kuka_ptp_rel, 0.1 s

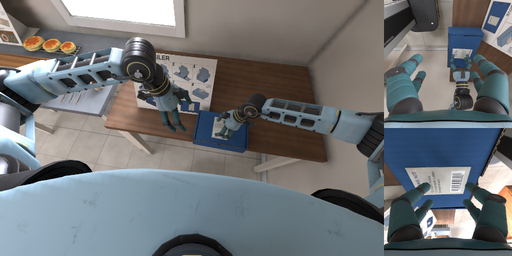R joints 63 46 -100 102 -106 49 63, 405 -103 892, 1 34 -94, -100 8 2, 61, tips 19 -39 131, 19 38 131, -19 39 131, -19 -38 131. L joints 68 51 -75 130 -96 78 73, 348 68 1091, -2 -34 -94, 100 -7 0, 90, tips 19 53 132, 19 -53 131, -19 -53 131, -19 53 131. Torso joints 843. Base. Head 6 66. Camera 113 6 1520, 40 4 -91, 11 -99 0

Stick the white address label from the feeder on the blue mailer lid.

R: PTP_REL {A1 0.92, A2 -3.66, A3 -1.03, A4 -2.30, A5 -1.49, A6 4.17, A7 2.57}
R: GRIP(61.8)
